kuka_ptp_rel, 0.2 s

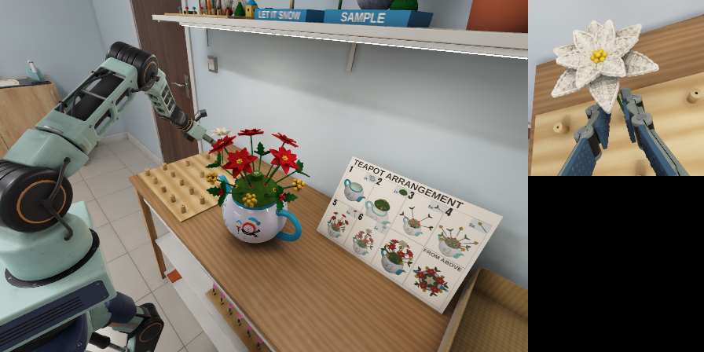R joints -34 60 22 76 -90 41 107, 638 460 153, 71 7 -70, 8 -100 -1, 17. Torso joints 386. Base. Camera 136 -513 666, 54 65 -53, 78 -62 4

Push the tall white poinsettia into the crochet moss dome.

PTP_REL {A1 0.05, A2 0.06, A3 -0.05, A4 0.01, A5 -0.10, A6 -0.08, A7 0.08}
